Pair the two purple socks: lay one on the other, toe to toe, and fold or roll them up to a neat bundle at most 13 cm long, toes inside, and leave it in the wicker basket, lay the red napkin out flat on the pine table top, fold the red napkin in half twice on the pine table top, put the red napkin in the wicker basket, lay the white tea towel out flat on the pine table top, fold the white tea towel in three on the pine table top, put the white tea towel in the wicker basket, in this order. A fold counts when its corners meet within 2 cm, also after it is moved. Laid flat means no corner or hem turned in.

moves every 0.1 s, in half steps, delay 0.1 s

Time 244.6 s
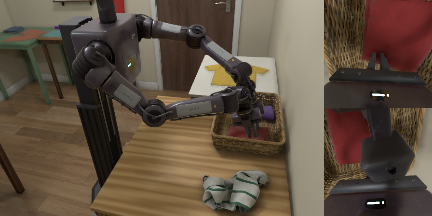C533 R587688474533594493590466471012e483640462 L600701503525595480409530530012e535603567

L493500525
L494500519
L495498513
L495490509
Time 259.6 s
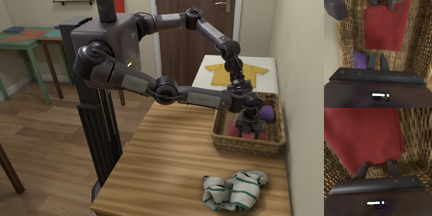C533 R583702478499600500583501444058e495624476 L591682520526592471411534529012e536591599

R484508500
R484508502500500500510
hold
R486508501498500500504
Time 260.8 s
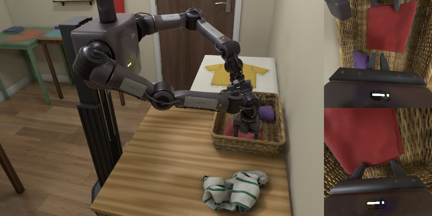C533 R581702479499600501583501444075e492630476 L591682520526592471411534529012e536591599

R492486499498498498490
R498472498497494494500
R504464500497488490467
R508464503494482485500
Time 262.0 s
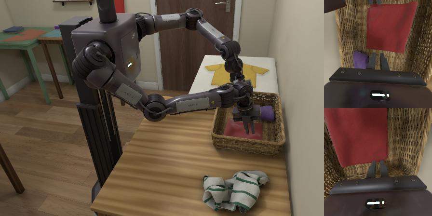C533 R587689481525597496592475470013e483642473 L591682520526592471411534529012e536591599

hold
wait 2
R498494500 L498494500
R498484500e506478501 L498484500e501486494
R496468498e506462501 L496468498e501470494
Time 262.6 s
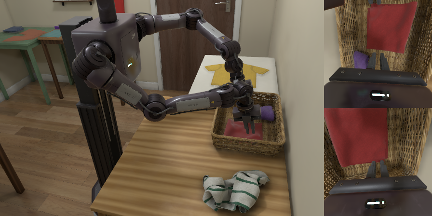C533 R587688481525597496592475471013e483642473 L591682520526592471410534529012e535591600

R496454498e506452499 L496454498e501460494
R496446498e508450499 L496448500e502456496
R496448498e508450501 L498448500e502458496
R496454500e506450501 L498454498e501460494
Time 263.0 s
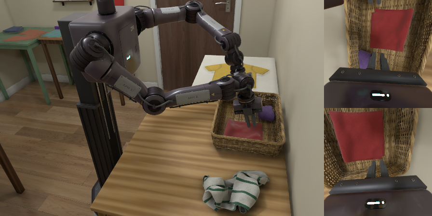C533 R587678481525597496592475471013e483634474 L591671520526592471411534529012e535582600

R498458500e506450499 L498458498e501460492
R498458498e508452499 L498458498e501460494
R496458498e506454499 L496458498e501462494
R496458498e506454499 L496460498e501462494
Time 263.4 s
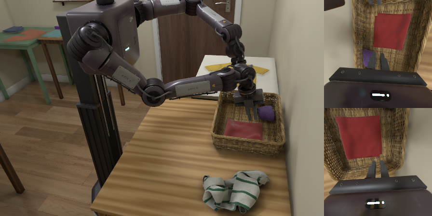C533 R587668481525597496592475470013e483624474 L591662520526592471411534529012e535573600

R496466498e506454499 L496466500e501466492
R498480498e506460499 L498478500e501476492
Le501494492
R496498498
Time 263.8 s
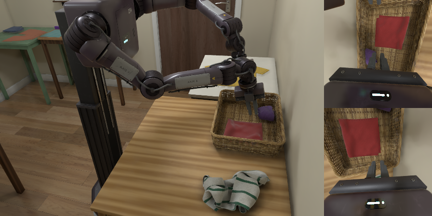C533 R587663481525597496592475471013e483616474 L591656520526592471411534529012e535565600

L498498498
hold
hold
B500497500
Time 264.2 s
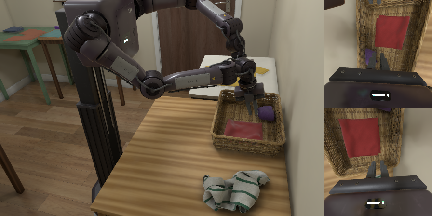C533 R587663481525597496592475471013e483616474 L591656520526592471411534529012e535565599

B500487500
B500473500
B500459500
B500450500
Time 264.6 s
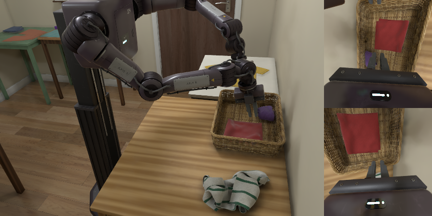C533 R585663474525597495592475471013e481616468 L589657514526592471410534528012e534565594

B500445500
B500444500
B500449500
L499500508498500500500 B500459500
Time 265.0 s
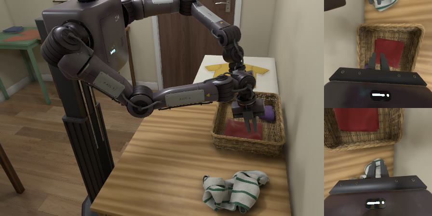C533 R577663449525597496592475470013e474616446 L581656488526592471411534529012e527565571

B500472500
B500486500
hold
hold
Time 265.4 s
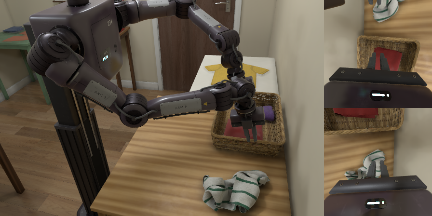C533 R573663439525597496592475470013e470616433 L577656478526592471411534529012e522565559

hold
hold
hold
hold
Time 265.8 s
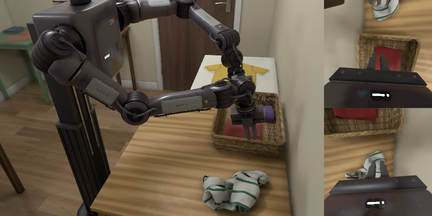C533 R574663441525597496592475471013e470616433 L578656480526592471410534528012e522565560

hold
R498498502
hold
hold
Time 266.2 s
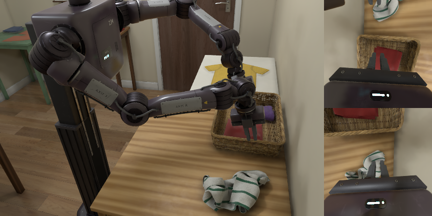C533 R574663440525597496592475471013e470616433 L578656479526592471411534529012e522565559

R496504498 L496502498
R496516496e506512499 L496516498e501520492
R496534496e506530499 L498534498e501538492
R496546498e506538499 L498546498e501548492
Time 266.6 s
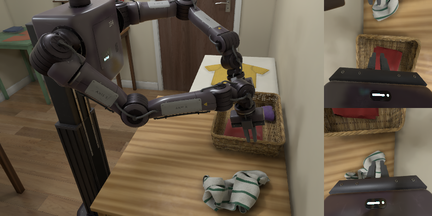C533 R574666440525597496592475471013e470617433 L578659480526592471411534529012e522567559

R498548500e506534499 L498548498e501550492
R498542498e506532499 L498542500e501546494
R496536498e506532499 L498536498e501542494
R496534498e506532499 L496534498e501540494
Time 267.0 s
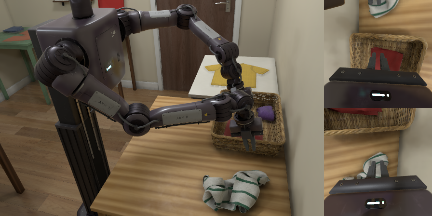C533 R574676440525597496592475471013e470626433 L578670480526592471411534528012e522577559

R496528498e506532501 L496528498e501536494
R496514498e506522501 L498512498e502524496
Re506506501
L496498500
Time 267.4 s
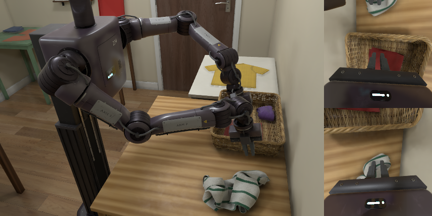C533 R574682440525597496592475471013e470634433 L578675479526592470411535528012e522584559

hold
hold
L500512498497504508513
L500526498494510519529
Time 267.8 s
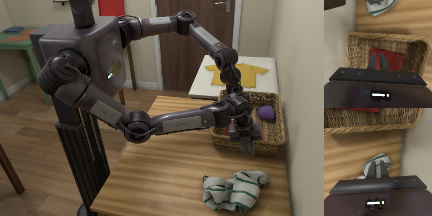C533 R574681440525597496592475470013e470634433 L578675479525592470410534529012e522584559

L500536498493512525500
L500540496493514527540
L498544498493516529540
L498542498491514531540
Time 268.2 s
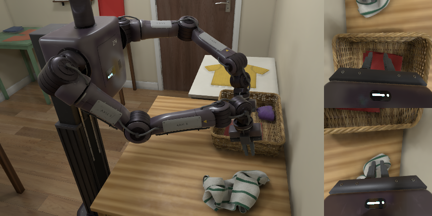C533 R574682440525597496592475471013e470634433 L579684479504593464409518536039e523589553

L498538498491512527527
L498534498492512523518e486548383
L500526498494508519500e478550392
L500510496495506511500e477546420
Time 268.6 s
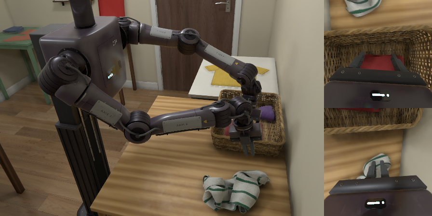C533 R574682440525597496592475471013e470635433 L579693479481589459411501545079e523597533

L494500499498504504500e481532456
L492496501
R498498500
hold
